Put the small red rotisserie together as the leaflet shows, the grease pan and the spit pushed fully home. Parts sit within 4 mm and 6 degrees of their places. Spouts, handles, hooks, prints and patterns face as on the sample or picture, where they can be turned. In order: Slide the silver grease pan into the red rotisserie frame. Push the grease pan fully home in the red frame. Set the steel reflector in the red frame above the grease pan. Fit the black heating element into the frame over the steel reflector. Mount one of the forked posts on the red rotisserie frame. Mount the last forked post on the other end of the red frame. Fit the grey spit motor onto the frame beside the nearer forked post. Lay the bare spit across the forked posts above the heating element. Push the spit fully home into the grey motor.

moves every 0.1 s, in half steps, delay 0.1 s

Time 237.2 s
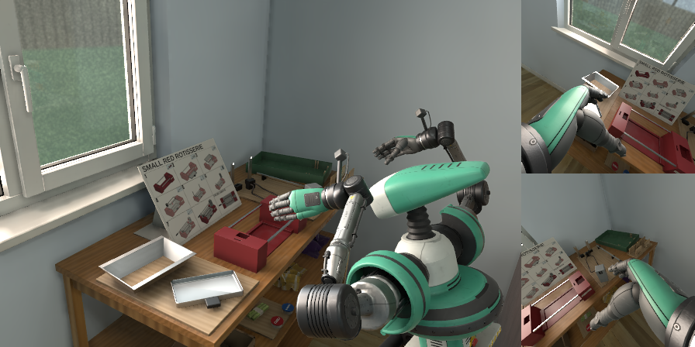C521 R614608580425566494495503600096t515488623i521606624m504606625r487607622l472604602e703639582 L530618501482559579597499524096t515512623i521394624m504394625r487393622l472396602e539622394

hold
R502496498 L502496498
R504486498e500488500 L504484498e509482493
R503472496e502476498 L504472498e517464488
R503460496502500502500e507462493 L503460496502500502500e522448483
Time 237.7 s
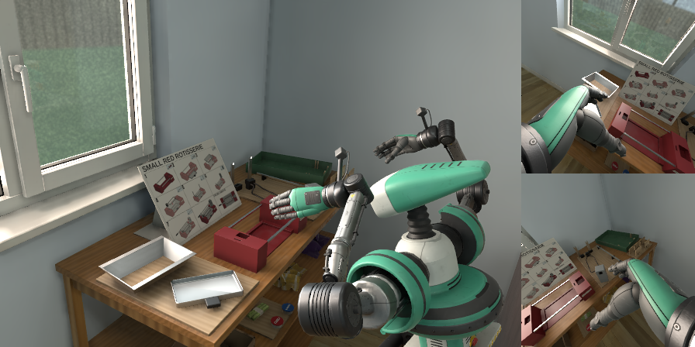C521 R614606580425566494495503600096t515488623i521606624m504606625r487607622l472604602e703638582 L530616501482559579597499524096t515512623i521394624m504394625r487393622l472396602e540621393

R503454496e509456491 L503454496e522438483
R502446498e507448491 L504446498e526428485
R502444500e501448496 L502446500e527428489
R500452500e501452496 L500452500e523436489
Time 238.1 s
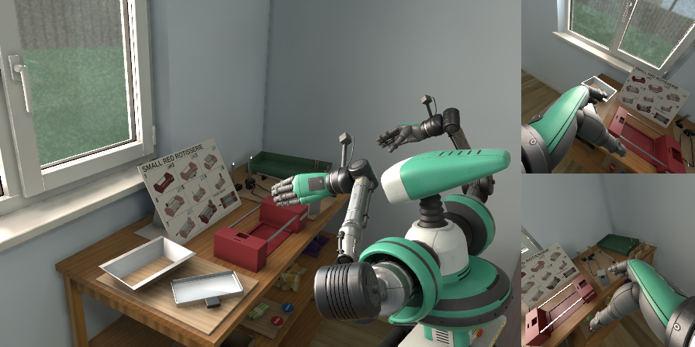C521 R615595579424565495495502600096t515488623i521606624m504606625r487607622l472604602e704629580 L531605500481558580597500524096t515512623i521394624m504394625r487393622l472396602e545608390

R498458500e507456493 L500456500e519440490
R500462500e511458491 L500460500e517442490
R502460500e511458491 L500460500e517442492
R500460500e509460491 L500462500e515444492
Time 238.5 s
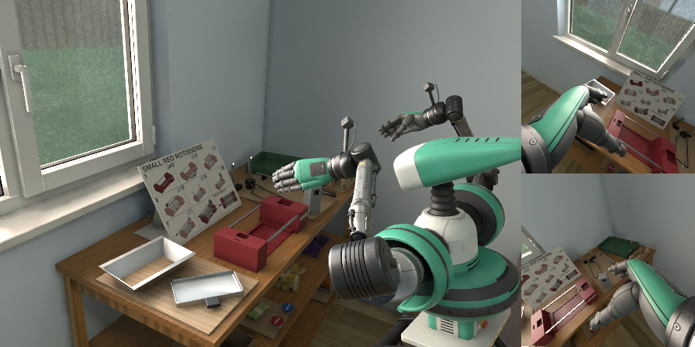C521 R615584579424565495495502600096t515488623i521606624m504606625r487607622l472604602e706616579 L531595500481558579597499524096t515512623i521394624m504394625r487393622l472396602e550591387

R498458500e505458493 L500460500e515444492
R498462500e505460493 L500460500e515444492
R500464502e509460493 L500464500e513446494
R500462502e505460493 L500462500e513446494
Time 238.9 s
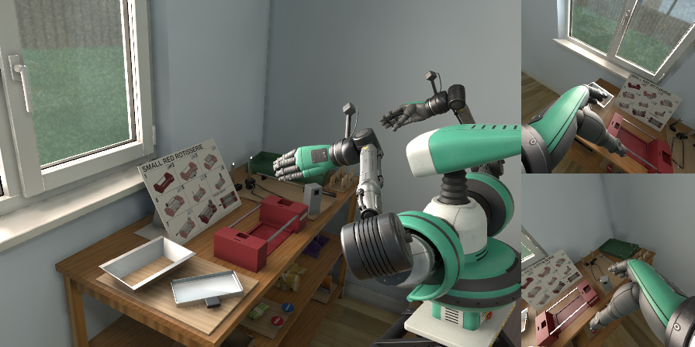C521 R615576579424565495495502600096t515488623i521606624m504606625r487607622l472604602e707607577 L531587500481558579597500524096t515512623i521394624m504394625r487393622l472396602e554580386

R500460500e503460496 L500460500e514444496
R498460500e503458496 L498458500e514444496
R498462502e505460493 L498462500e512446497
R498462502e503460496 L498462500e512446497
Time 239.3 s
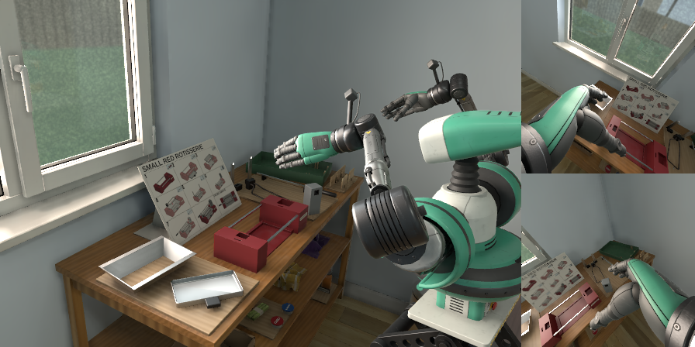C521 R615569579424565495495502600096t515488623i521606624m504606625r487607622l472604602e707601576 L531579500481558579597500524096t515512623i521394624m504394625r487393622l472396602e556571385

R498460500e500460496 L500462502e512444499
R498460500e498460498 L500460502498500498500e510444499
R498464502e500462498 L498462502e508448499
R498470502498500500500e503466496 L498470500e506452499
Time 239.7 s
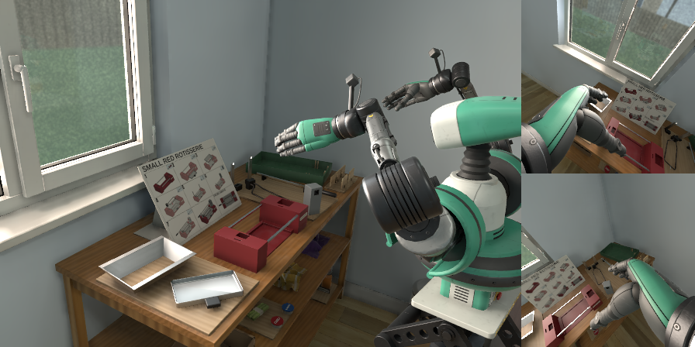C521 R615559579424565495495502600096t515488623i521606624m504606625r487607622l472604602e707590575 L531570501481559579597499524096t515512623i521394624m504394625r487393622l472396602e559556385

R498480502e507472495 L498480500e504460498
R498490500500500498500e502484498 L498490502e502476500
Re498498502
hold
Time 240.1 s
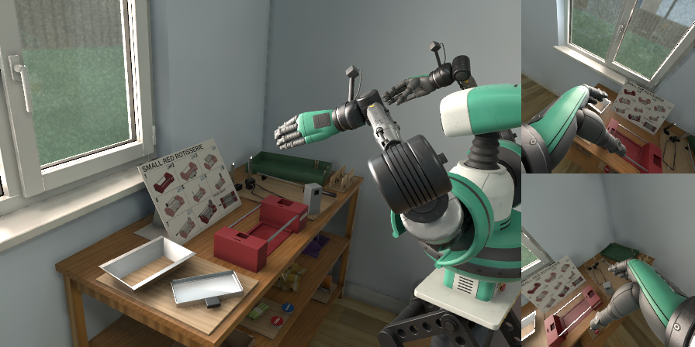C521 R614557579425566494495503600096t515488623i521606624m504606625r487607622l472604602e708587575 L530568501481559579597499524096t515512623i521394624m504394625r487393622l472396602e559550385

hold
R500496500
L500498498t500499500i500501500m500501500r500501500l500501500
L485520492494510499500t500494501i500506501m500507500r500507500l500505503
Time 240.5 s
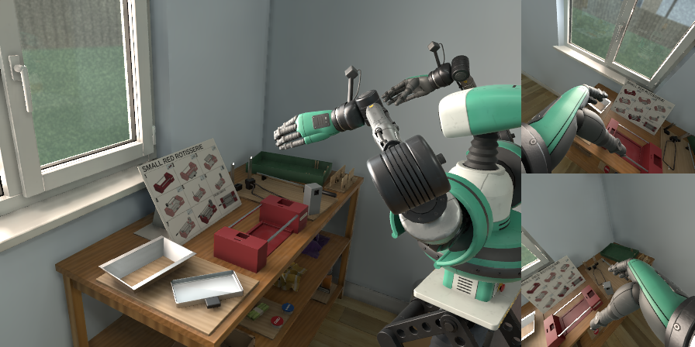C521 R614557580425566494495503600096t515488623i521606624m504606625r487607622l472604602e708587575 L530568501481559579597499524096t515512623i521395624m504394625r487393622l472396602e559551385

L464550484486524498500t500489501i500511501m500512500r500512500l500508504
L449572482481532496500t500485501i500514501m500512500r500512500
L447578480481534496500t500487500i500512500m500512500r500512500l501507503
L458568485484530500500t500488500i500511500m500512500r500512500l501507503
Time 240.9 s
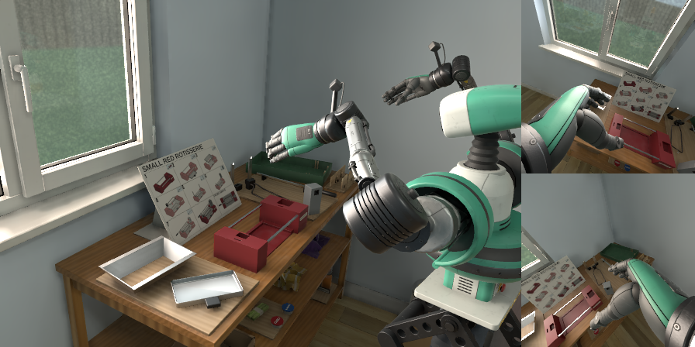C521 R614557580425566494495503600096t515488623i521606624m504606625r487607622l472604602e708587575 L521581497498568573600498504071t515496624i521411626m504409625r488408622l472405607e548573380

L475552495486524502500t500494500i500510500m500512500r500512500l500511502e472586501
L484540498488518501500t500494500i500504500m500505500r500505500e510506487
L483536492490514501500t500496500i500504500m500504500r500504500l500505500e529470476
L476544489490516501500t500496500l500503500e528472480
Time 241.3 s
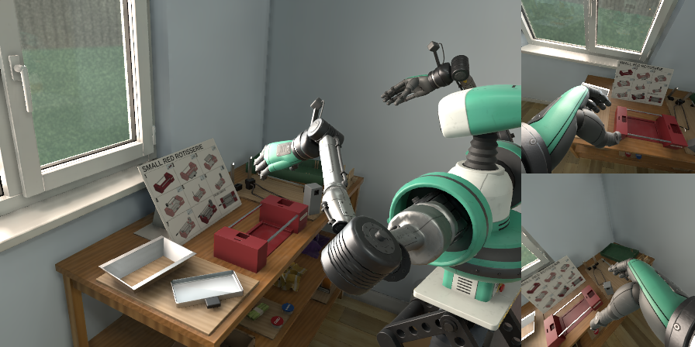C521 R614557580425566494495503600096t515488623i521606624m504606625r487607622l472604602e708587575 L516592495508574567599499489054t515488624i521419626m504419625r488419622l472416609e547581379

L466564486486524502500i500503500e522478485
L456580483482532502500t499500500i500501500e511492493
L452584484480534504500t500499500
L454584484481534506500
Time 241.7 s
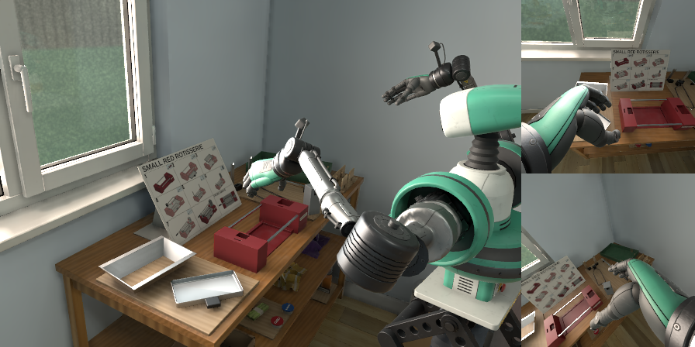C521 R614557580425566494495503600096t515488623i521606624m504606625r487607622l472604602e708587575 L509605492518580557596498471050t515486624i521421626m504421625r488420622l473418609e550579377

L456584485481534508500
L456584485483534510500
L458586485483534512500
L458586485483534512500
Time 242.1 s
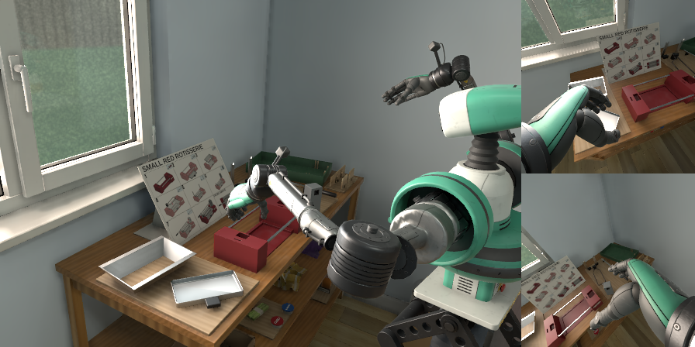C521 R614557580425566494495503600096t515488623i521606624m504606625r487607622l472604602e708587575 L498626487525589537584498446049t515485624i521421626m504421625r488420622l473418609e545586380

R500500500 L458586485483534512500
L458586487486534514500
L460586487486534516500
L462588487486534518500
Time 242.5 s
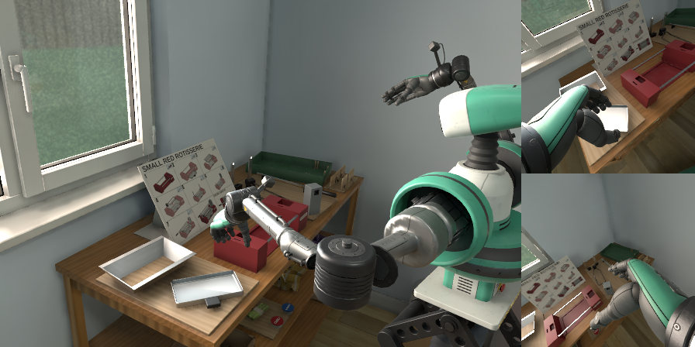C521 R614557580425566494495503600096t515488623i521606624m504606625r487607622l472604602e708587575 L489646484524595520569498427049t515485624i521421626m504421625r488420622l473418609e540596385

L462588487488536518500
L462586487490536517500
L464588486490534519500
L468586488490532519500
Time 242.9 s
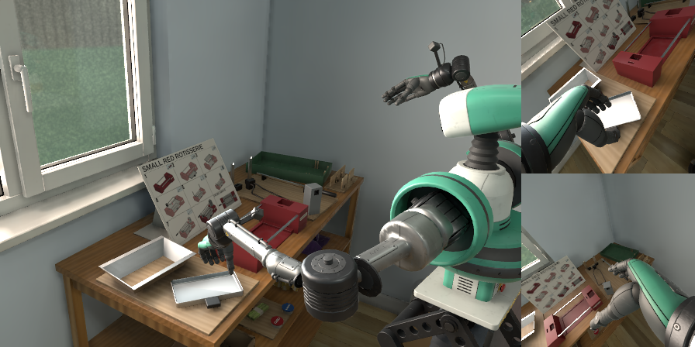C521 R614557580425566494495503600096t515488623i521606624m504606625r487607622l472604602e708587575 L482662480517598508551498414049t515485624i521421626m504421625r488420622l473418609e537605390

L475578491492528517500
L483558494496520513500
L494530497499510508500
hold
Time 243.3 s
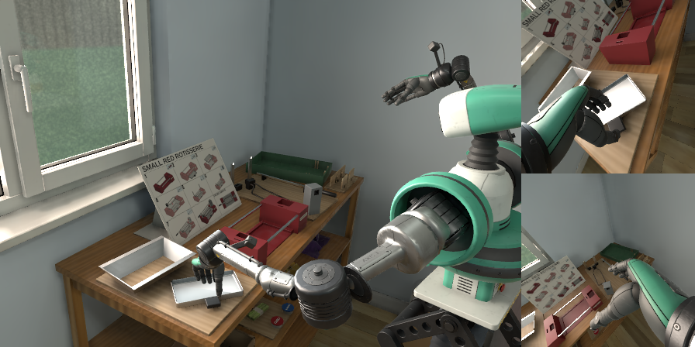C521 R614557580425566494495503600096t515488623i521606624m504606625r487607622l472604602e708587575 L477678478508600501534498406049t515485624i521421626m504421625r488420622l473418609e536614396

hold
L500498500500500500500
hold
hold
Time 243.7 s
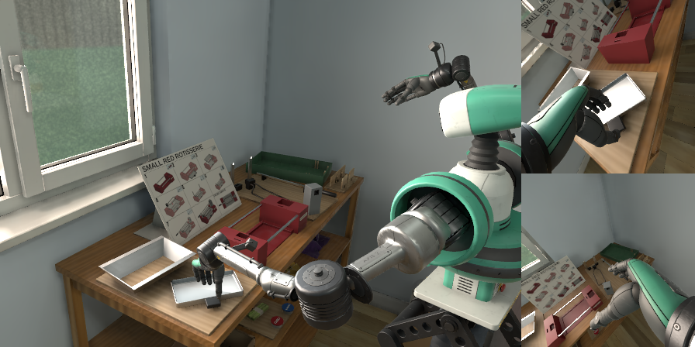C521 R614557580425566494495503600096t515488623i521606624m504606625r487607622l472604602e708587575 L477678478507600501534499406049t515485624i521421626m504421625r488420622l473418609e536614396

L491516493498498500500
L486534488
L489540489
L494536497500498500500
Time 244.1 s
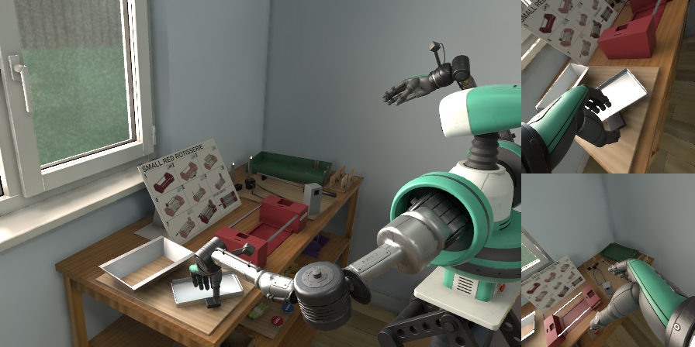C521 R614557580425566494495503600096t515488623i521606624m504606625r487607622l472604602e708587575 L475683476507600500535498406049t515485624i521421626m504421625r488420622l473418609e536617397

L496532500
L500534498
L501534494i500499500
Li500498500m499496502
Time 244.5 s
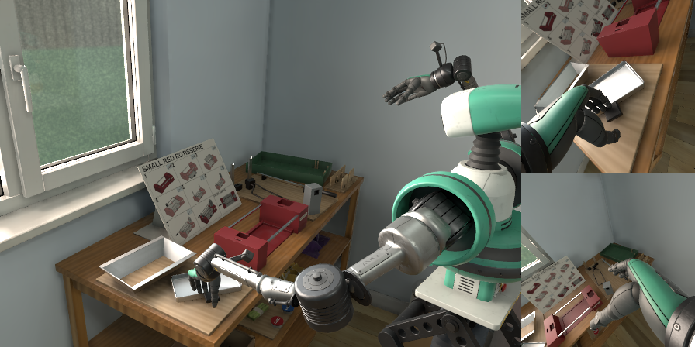C521 R616557580425566494495503600096t515488623i521606624m504606625r487607622l472604602e708587575 L474685477505600503536501407047t515485624i521423625m505424624r488420622l473418609e537619398

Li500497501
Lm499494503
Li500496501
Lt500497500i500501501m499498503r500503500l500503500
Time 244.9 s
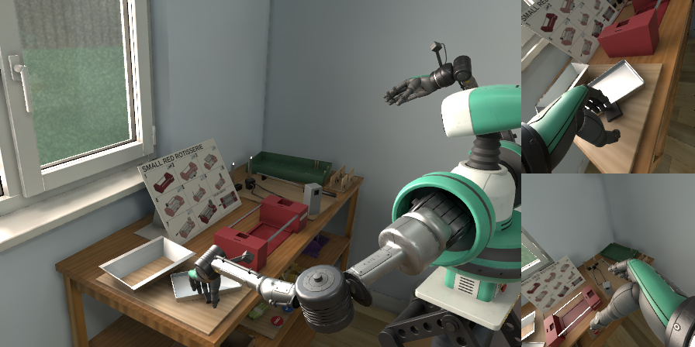C521 R615557580425566494495503600096t515488623i521606624m504606625r487607622l472604602e708587575 L474685477505600503536501407046t515485624i521424625m504424624r488420622l473418609e537619398

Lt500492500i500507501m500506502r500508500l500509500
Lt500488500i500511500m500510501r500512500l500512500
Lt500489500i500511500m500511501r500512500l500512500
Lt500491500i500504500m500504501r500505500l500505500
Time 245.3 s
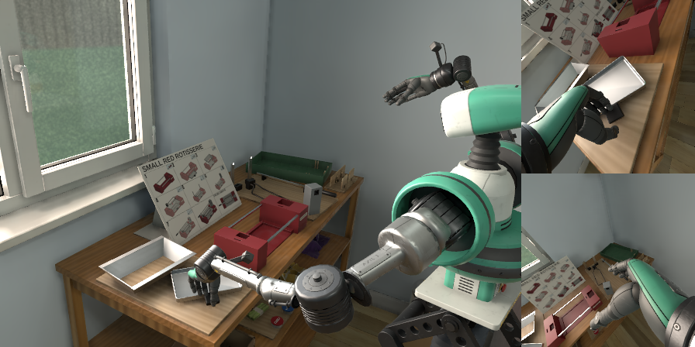C521 R615557580425566494495503600096t515488623i521606624m504606625r487607622l472604602e708587575 L474686477505600503536501407023t515474625i521436624m504436624r488432622l472431609e537619398

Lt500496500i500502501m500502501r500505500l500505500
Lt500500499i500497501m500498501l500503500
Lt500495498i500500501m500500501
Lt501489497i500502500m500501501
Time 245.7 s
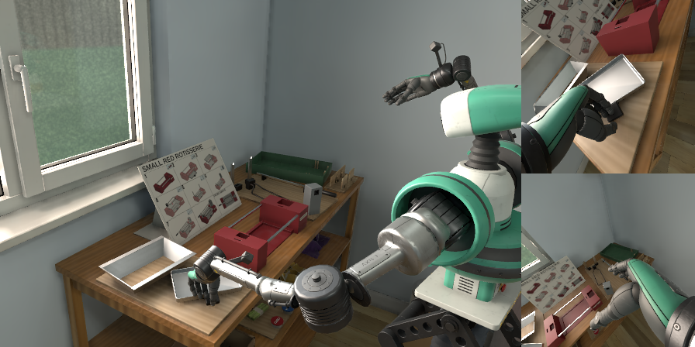C521 R615557580425566494495503600096t515488623i521606624m504606625r487607622l472604602e708587575 L474687477506600502536500407015t515470624i521440624m504440623r488437622l472435609e537619398

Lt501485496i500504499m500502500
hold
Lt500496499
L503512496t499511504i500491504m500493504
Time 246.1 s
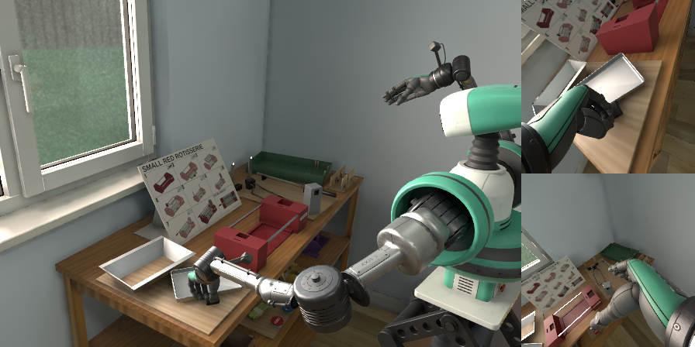C521 R615557580425566494495503600096t515488623i521606624m504606625r487607622l472604602e708587575 L474687477506600501536499407000t516457621i521445622m504444622r488437622l472435609e537619398

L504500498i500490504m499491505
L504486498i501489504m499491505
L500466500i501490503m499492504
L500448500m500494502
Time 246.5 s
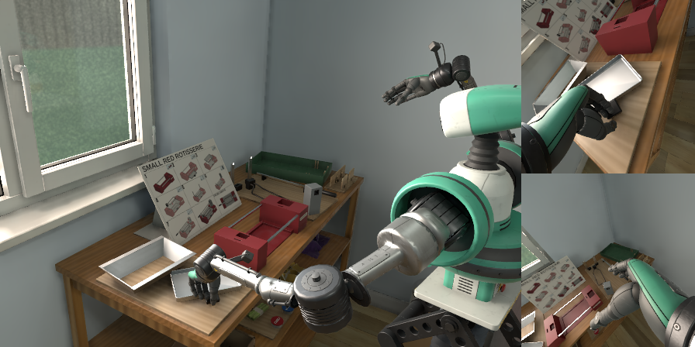C521 R614557580425566494495503600096t515488623i521606624m504606625r487607622l472604602e708587575 L474685476507600500536498407016t515467624i521436626m504437626r488437622l472435609e537618398

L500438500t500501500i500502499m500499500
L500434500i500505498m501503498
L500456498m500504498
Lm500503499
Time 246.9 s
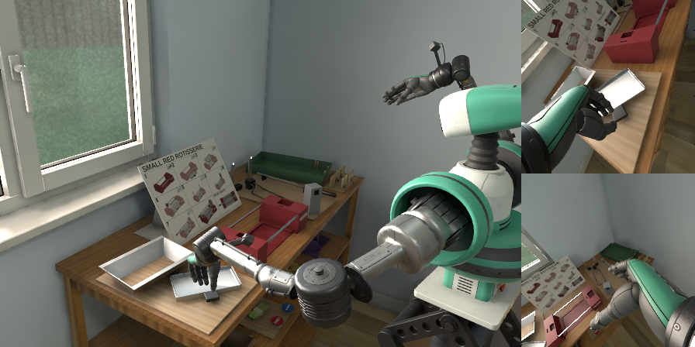C521 R614557580425566494495503600096t515488623i521606624m504606625r487607622l472604602e708587575 L474672476507600500536498407016t515468624i521437625m504436626r488437622l472435609e536613395

hold
hold
L496516519500498500500t500506500i500494500m500494500r500494500l500494500e494510517
L492534535t500512500i500489500m500489500r500491500l500489500e490526533
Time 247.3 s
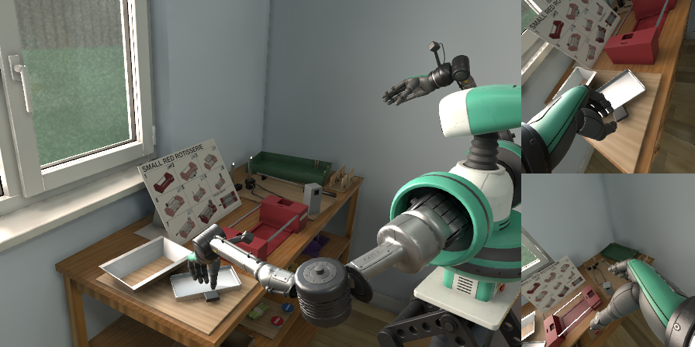C521 R614557580425566494495503600096t515488623i521606624m504606625r487607622l472604602e708587575 L474672476507600500536498407016t515469624i521438625m504437625r488437622l472435609e536613395

L493546537500498500500t500516500i500484500m500487500r500485500l500487500
L495546525500498500500t500516500i500484500m500486500r500483500l500484500
L498526512t500511500m500489500r500488500
Lm500493500
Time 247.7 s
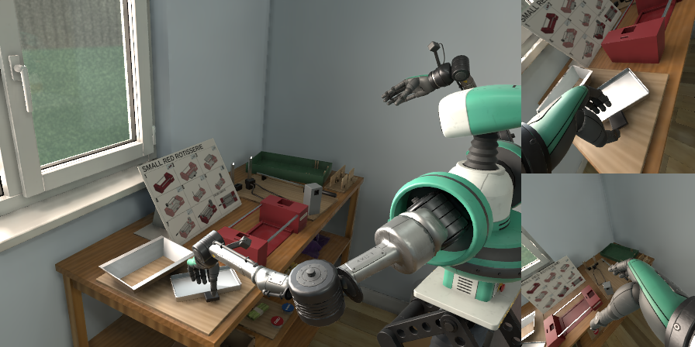C521 R614557580425566494495503600096t515488623i521606624m504606625r487607622l472604602e708587575 L473681483508600500537497407052t515487625i521419625m504421626r488419622l472417610e535618402

L500500500
hold
L500502500
L500510500
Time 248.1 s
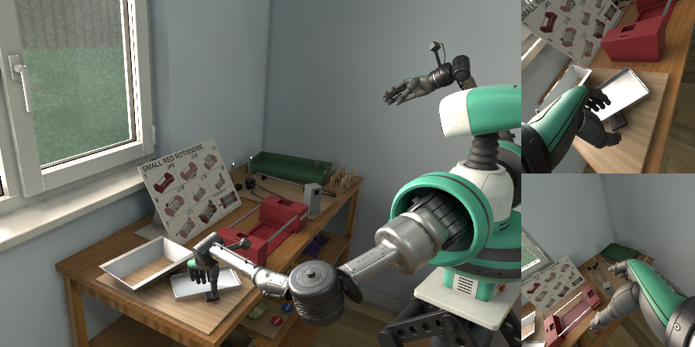C521 R614557580425566494495503600096t515488623i521606624m504606625r487607622l472604602e708587575 L473682483507600500537498407059t515490625i521416625m504416626r487416622l472414609e535619402

L502520500
L502524500
L502524498500498502500
L502526498
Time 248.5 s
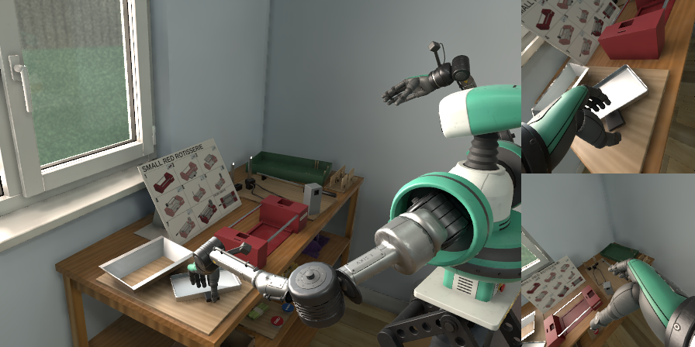C521 R614557580425566494495503600096t515488623i521606624m504606625r487607622l472604602e708587575 L473686483507600501537498407059t515490625i521416625m504416626r487416622l472414609e535620403

L502524500
L500514500
hold
hold
